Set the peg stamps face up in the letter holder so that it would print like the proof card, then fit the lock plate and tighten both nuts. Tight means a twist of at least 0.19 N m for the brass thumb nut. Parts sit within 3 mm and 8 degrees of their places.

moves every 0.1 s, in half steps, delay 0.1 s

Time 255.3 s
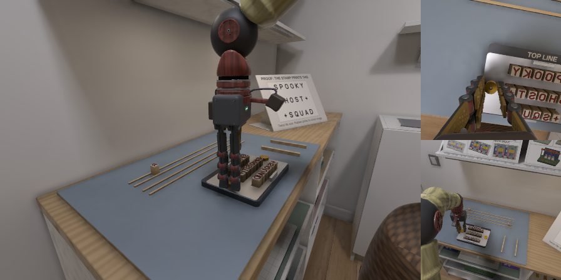C517 R509550346500600500560500580023e592421318

R504496496500620500500
R504496496500618500500
R502496496500618500500
R502496496500620502500
R502496496500620502500
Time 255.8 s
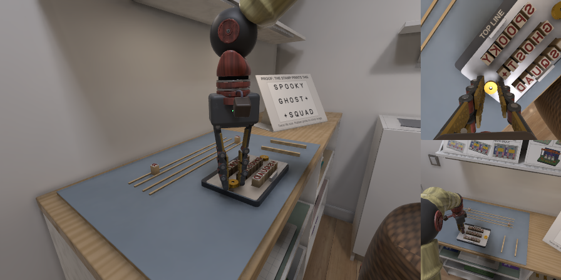C517 R510550346500600501598500478023e592421318

R502496496498616502510
R500496496498604502504
R500496496500580502500
R500496496500520502500
R500496496500458502500
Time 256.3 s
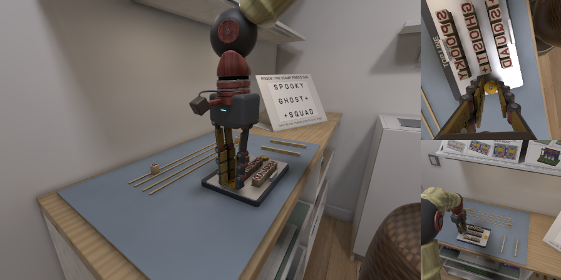C517 R510550346500600500557500418025e592421318

R502498500498412500500
R504498502500390500500
R504496502500382500500
R504496500500380500500
R502496500500382498500
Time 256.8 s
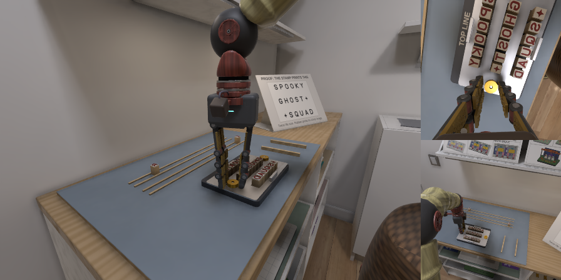C517 R510550346500600500599500485028e592421318

R502496500500382498500
R502496500500380500500
R502496500498380500500
R502498500500380500500
R502498500500382500500
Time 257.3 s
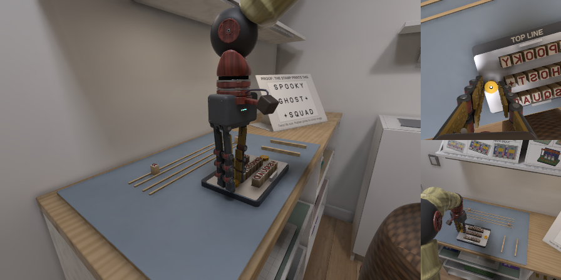C517 R509549346500600500554500584028e592421318

R502498498500382500500
R502496498500382500500
R502496498500380500500
R504496500500380500500
R502496500500380500500
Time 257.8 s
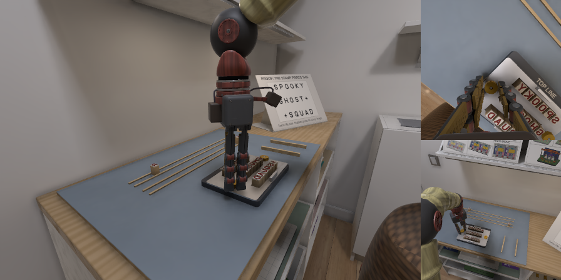C517 R509550346500600500465500594028e592421318

R502496500500384500487
R502498498500396500500
R502498500500416500500
R502498500500450500500
R502496500
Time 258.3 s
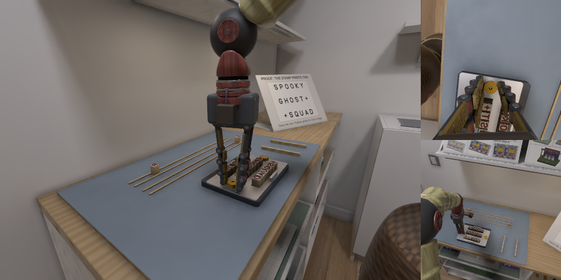C517 R509550346500600500405500533024e592421318

hold
hold
hold
hold
R502496500502530500500
R502496500502564500500
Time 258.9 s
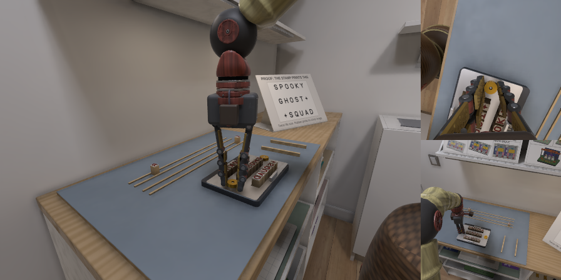C517 R509550346500600500409500542023e592421318

R502496500500594502500
R502496500500608502500
R502496500500616502500
R504496500500618500500
R504496500500620500500
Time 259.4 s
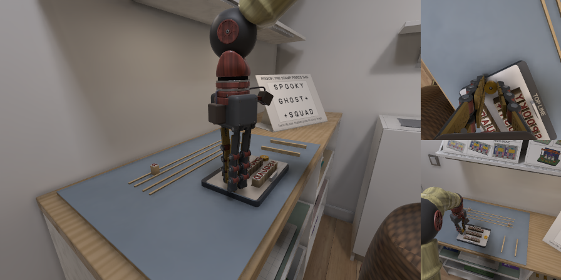C517 R509550346500600500482500598023e592421318

R504496498500620500500
R504496498500620500500
R504496498502618502500
R504496498502618502500
R504496496500620500500
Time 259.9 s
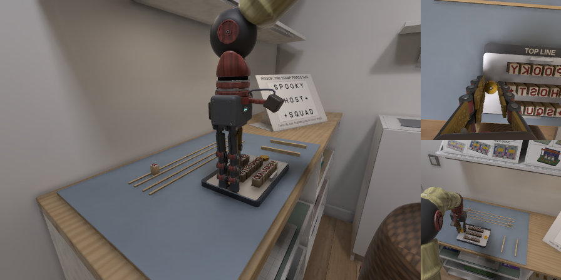C517 R510550346500600501575500566023e592421318

R504496496498620500500
R502496496500620500500
R502496496500618502500
R502496496500618502500
R502496496500620502500
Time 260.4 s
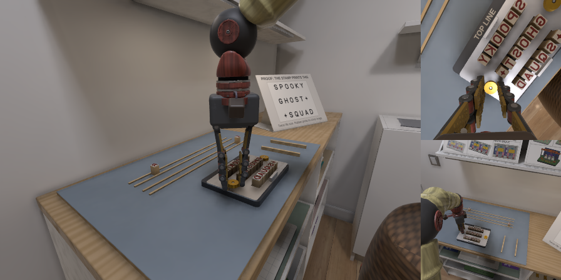C517 R510550346501600500595500468023e592421318

R500496496500618502510
R500496498500604502504
R500496498500578502500
R500496498498520502500
R500496498498458502500
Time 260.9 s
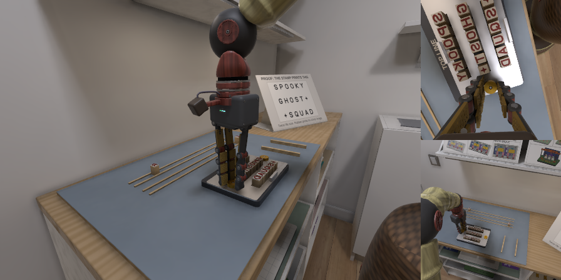C517 R509550346500600500562500422028e591421318

R504496500500412500500
R504496500500390500500
R504496500500382500500
R502498500500382500500
R502498500500382500500
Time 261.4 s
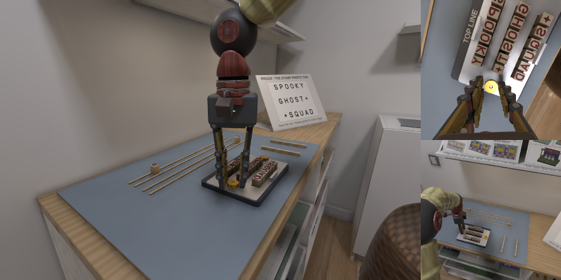C517 R510550346500600500600500496028e592421318

R502496500500380500500
R502496500500380500500
R502496500500380500500
R502498500500382498500
R502496500500382498500
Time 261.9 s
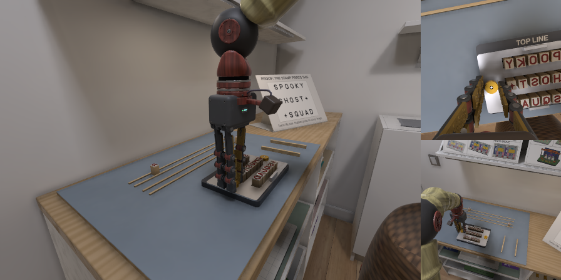C517 R509550346500600500546500589028e592421318

R502496500500382500500
R504496500500380500500
R504498500500380500500
R502496500500380500500
R502496500500382500500
